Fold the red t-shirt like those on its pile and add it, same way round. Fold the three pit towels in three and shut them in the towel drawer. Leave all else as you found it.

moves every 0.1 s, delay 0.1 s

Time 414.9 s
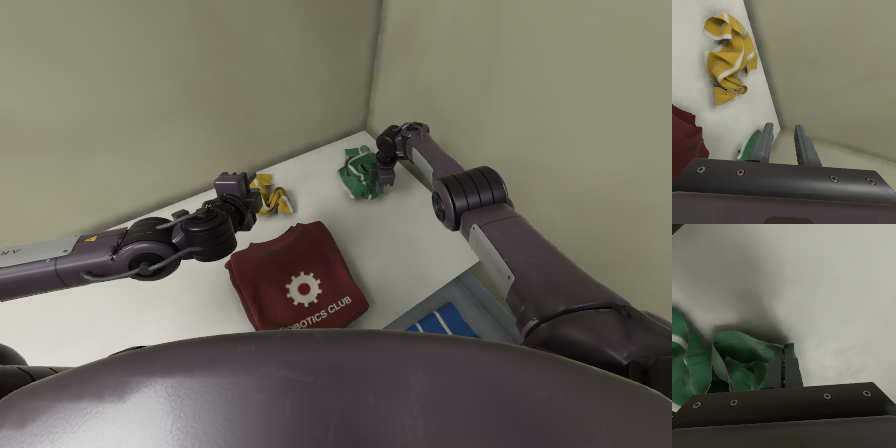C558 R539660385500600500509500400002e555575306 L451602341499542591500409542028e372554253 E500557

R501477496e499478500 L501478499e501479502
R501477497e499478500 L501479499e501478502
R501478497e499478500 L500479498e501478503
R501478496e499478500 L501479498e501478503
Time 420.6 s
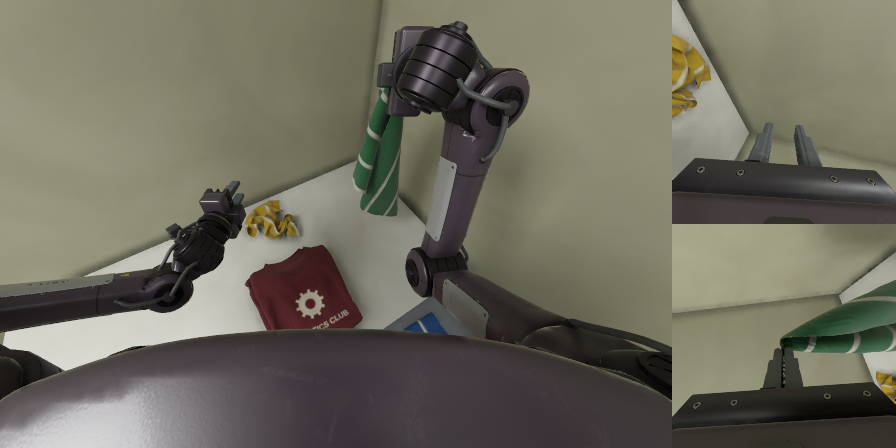C558 R527552368499539592500592461002e549603288 L436613346500527596500404527028e373561252 E500557

R497472493508500500500e505489511 L500501498
R499486496e506494507 L500500498501500500500
R501496498e505498503
Re504499501
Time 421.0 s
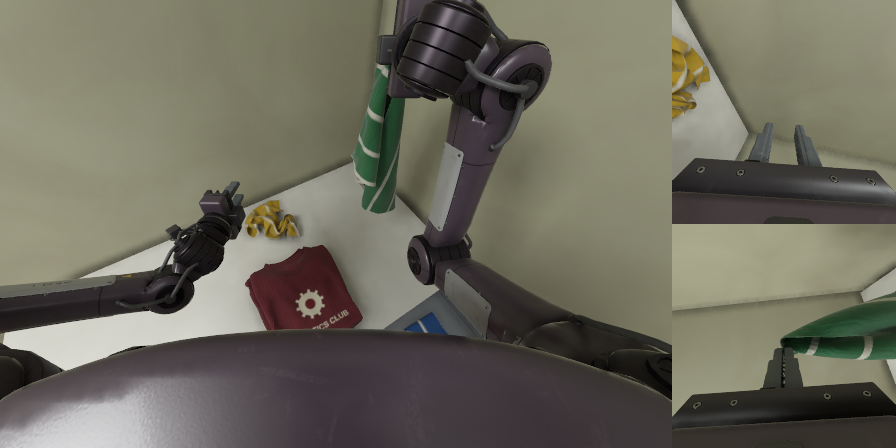C558 R526543366499531595500595469002e549600291 L435614346500526597500403526028e373561252 E500557

hold
hold
hold
hold
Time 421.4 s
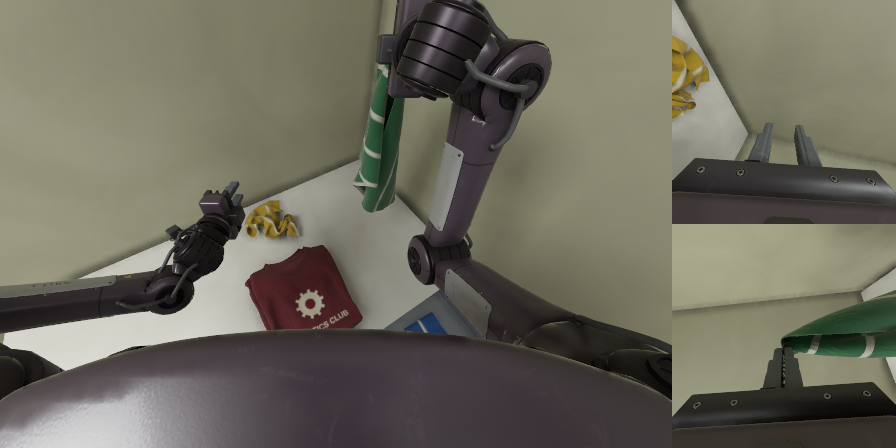C558 R526543366499531595500595469002e549600291 L435614346500526597500403526028e373561252 E500557

R502499498 L502498499
hold
hold
hold
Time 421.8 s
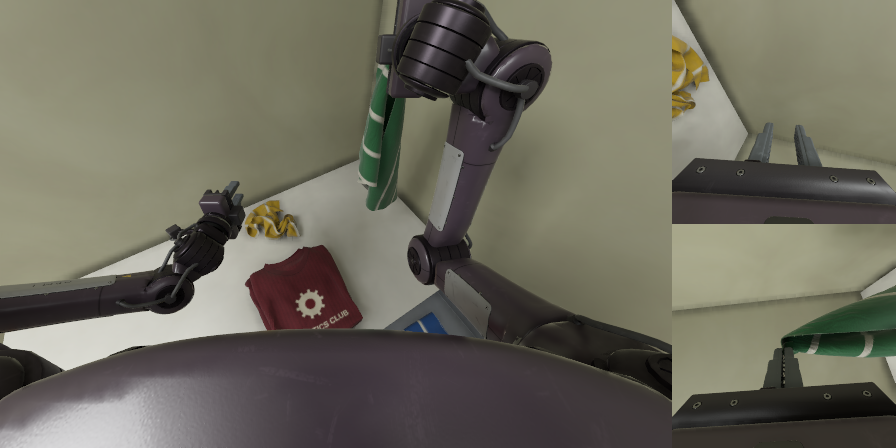C558 R526543366499531595500595469002e549600291 L436614346500526597500403526028e373561252 E500557

hold
hold
hold
hold
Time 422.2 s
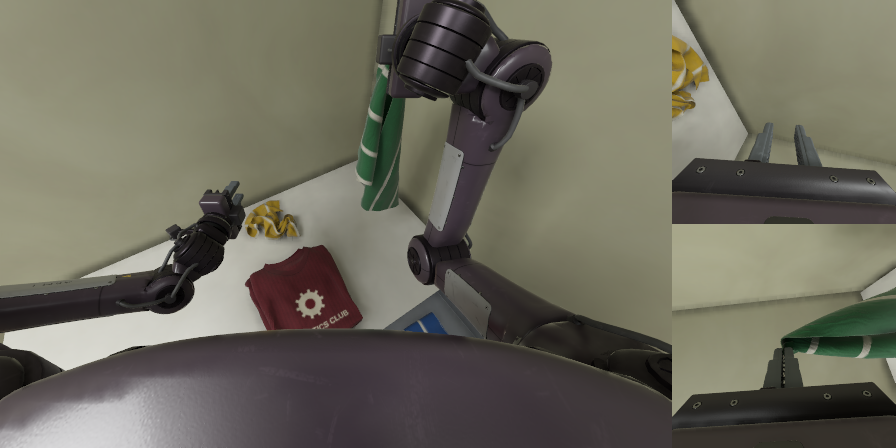C558 R526543366499531595500595469002e549600291 L436613346500526597500403526028e373561252 E500557

hold
hold
hold
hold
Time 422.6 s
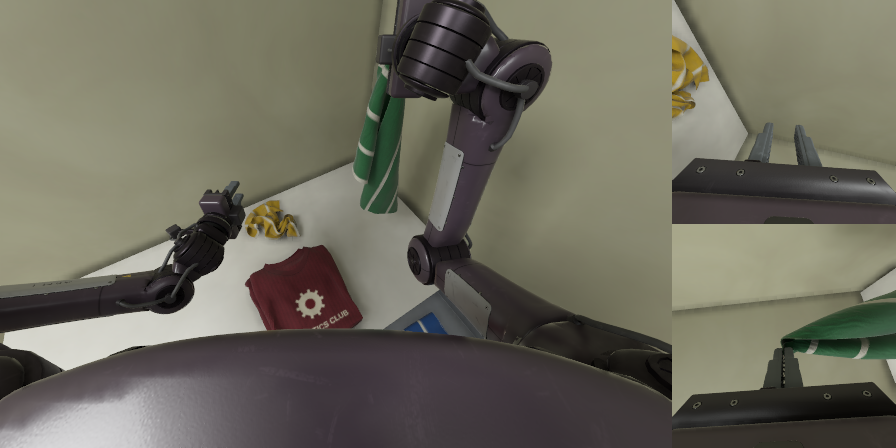C558 R526543366499531595500595469002e549600291 L436613346500526597500403526028e373561252 E500557

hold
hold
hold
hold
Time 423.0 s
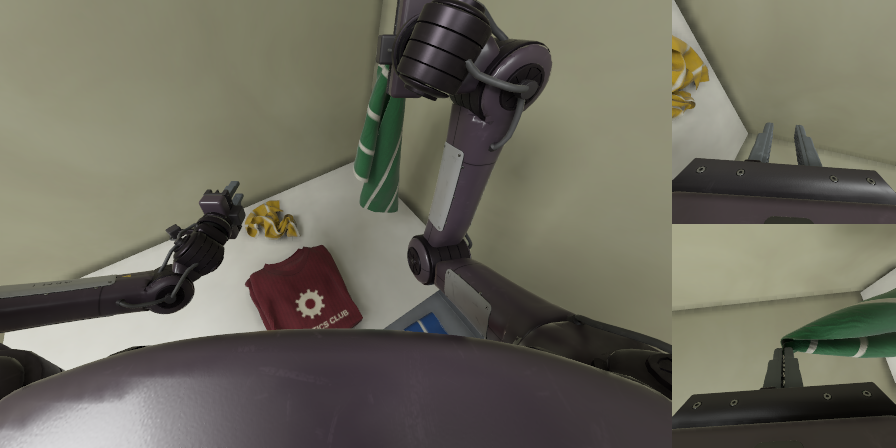C558 R526543366499531595500595469002e549600291 L436613346500526597500403526028e373561252 E500557

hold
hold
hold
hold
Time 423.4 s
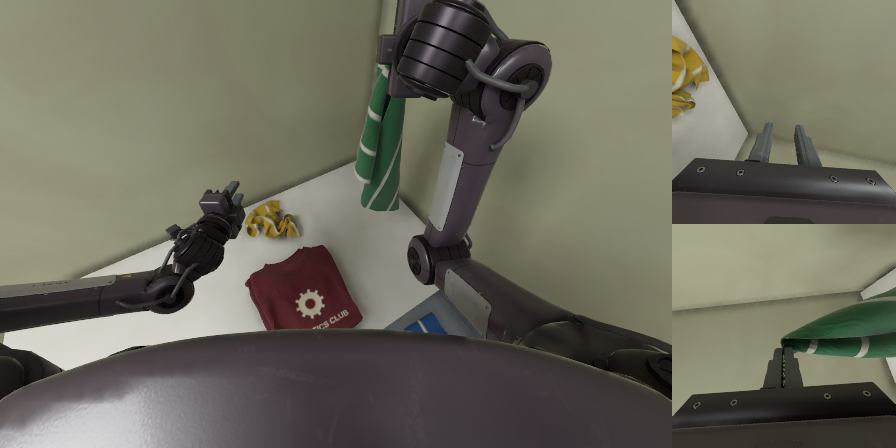C558 R526543366499531595500595469002e549600291 L436613346500526597500403526028e373561252 E500557

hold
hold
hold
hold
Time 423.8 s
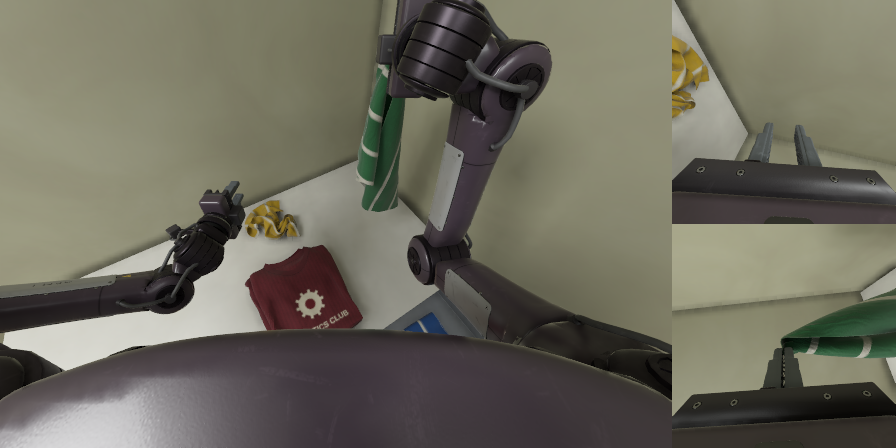C558 R526543366499531595500595469002e549600291 L436613346500526597500403526028e373561252 E500557

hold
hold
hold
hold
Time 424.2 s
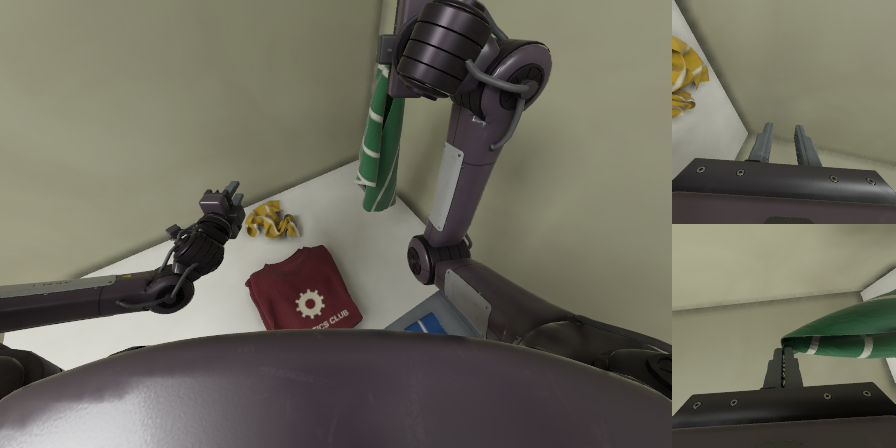C558 R526543366499531595500595469002e549600291 L436613346500526597500403526028e373561252 E500557

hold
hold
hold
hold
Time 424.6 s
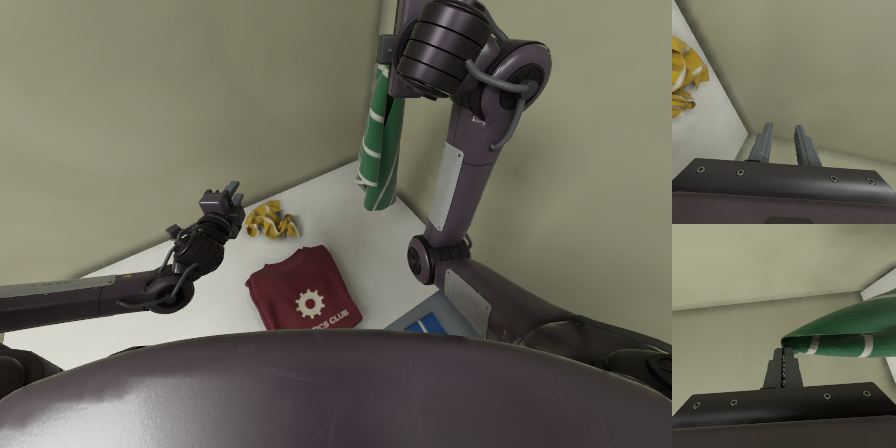C558 R526543366499531595500595469002e549600291 L436613346500526597500403526028e373561252 E500557

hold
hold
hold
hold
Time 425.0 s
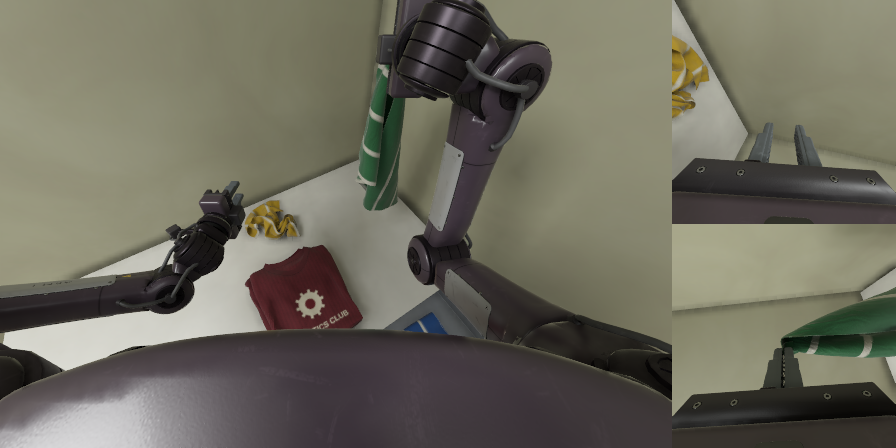C558 R526543366499531595500595469002e549600291 L436613346500526597500403526028e373561252 E500557

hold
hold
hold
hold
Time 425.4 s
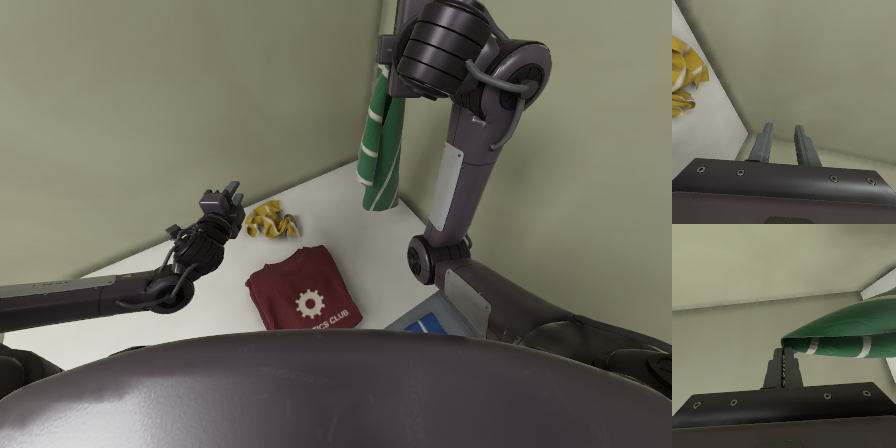C558 R526543366499531595500595469002e549600291 L436613346500526597500403526028e373561252 E500557

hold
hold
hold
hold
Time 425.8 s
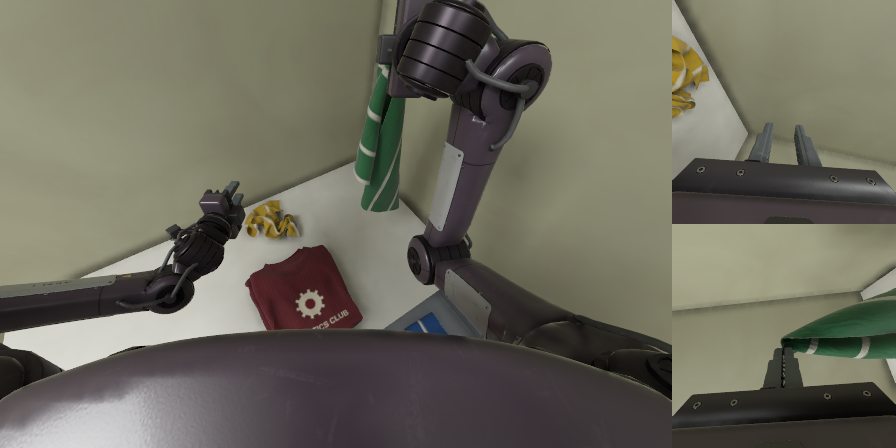C558 R526543366499531595500595469002e549600291 L436613346500526597500403526028e373561252 E500557

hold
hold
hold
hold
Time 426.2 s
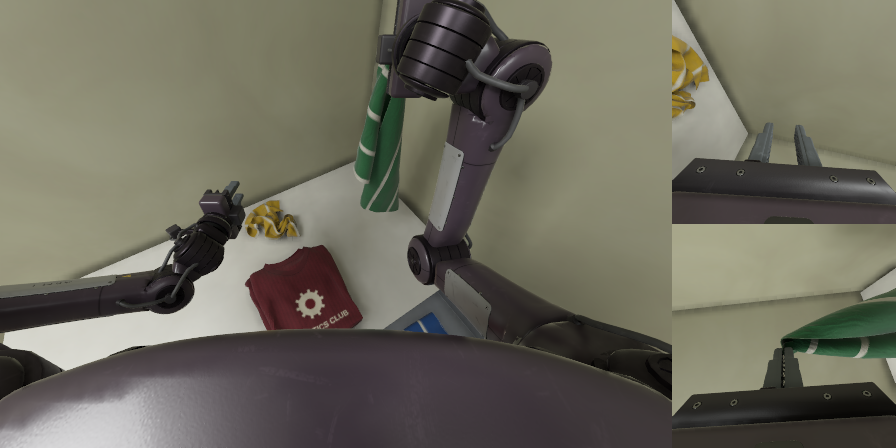C558 R526543366499531595500595469002e549600291 L436613346500526597500403526028e373561252 E500557

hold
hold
B499501501
B496504504
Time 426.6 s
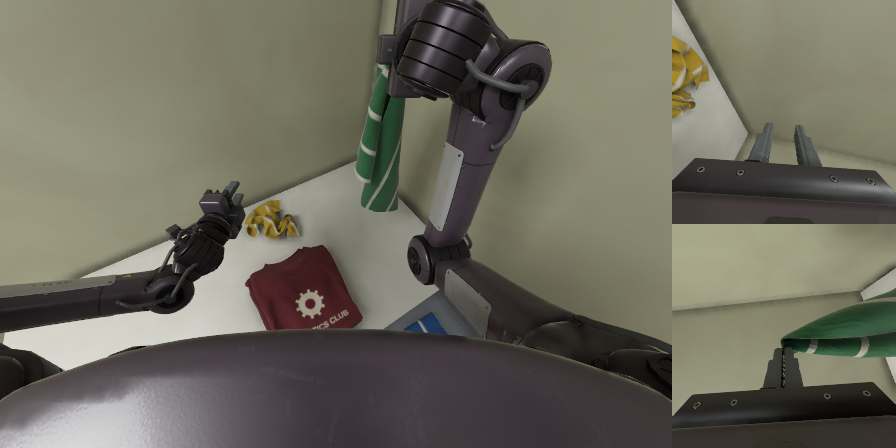C558 R526543366499531595500595469002e549600291 L436613346500526597500403526028e373561252 E500557

R501499498 B491510509
B486517514
B480524520
B475529526
